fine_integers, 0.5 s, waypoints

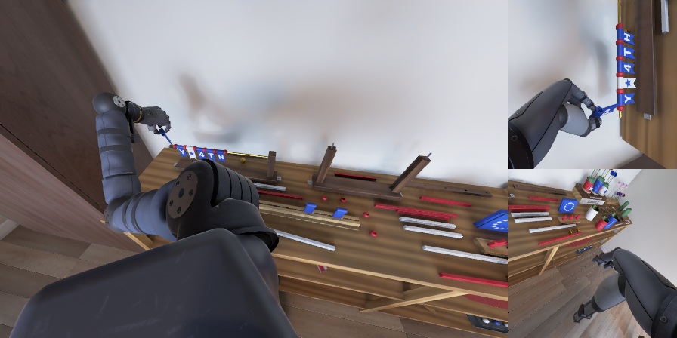R 511 -200 1177, 0 0 -100, 100 0 0, 96, tips 15 -12 123, 21 106 124, 4 106 125, -13 107 122, -28 104 102. L -73 769 1093, -15 53 -83, -97 -23 3, 4, tips 15 -32 125, 16 -59 126, 7 -44 65, -10 -42 58, -22 -41 53. Base. Head 70 46. Camera 78 76 1487, 24 65 -72, 94 -34 0
51103,-20043,117674,-22213,-22213,3,9600,1495,-1204,12306,2111,10564,12424,395,10632,12533,-1254,10668,12163,-2815,10435,10223,-7268,76945,109292,-21242,16979,6680,449,1499,-3234,12474,1555,-5934,12613,673,-4431,6524,-1048,-4191,5794,-2186,-4129,5280,0,0,0,12223,8008

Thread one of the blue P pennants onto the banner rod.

51098,-20055,117681,-22214,-22215,4,9600,1492,-1200,12307,2112,10562,12425,393,10631,12533,-1256,10666,12164,-2816,10434,10224,-11345,82903,104253,-26031,10418,6833,0,1568,-3989,12249,1684,-5218,12379,667,-4425,6504,-1018,-4174,5841,-2122,-4049,5341,2,2,-2,12197,8002
